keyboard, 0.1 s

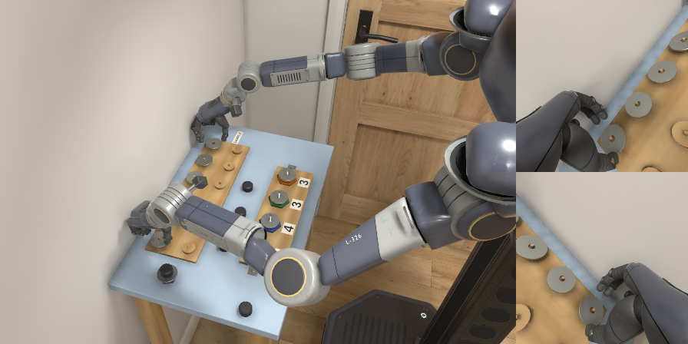R -139 892 1016, 0 100 0, -100 0 5, 51, tips 15 14 125, 24 80 125, 6 80 125, -10 41 66, -21 39 59. L -249 892 662, 0 100 0, 78 0 -63, 51, tips 15 -14 125, 24 -80 125, 6 -80 125, -10 -40 66, -22 -39 59. Base. Camera 935, 0 72 70, 100 0 0

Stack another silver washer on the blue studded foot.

R> f6 x1 L> d1 f7
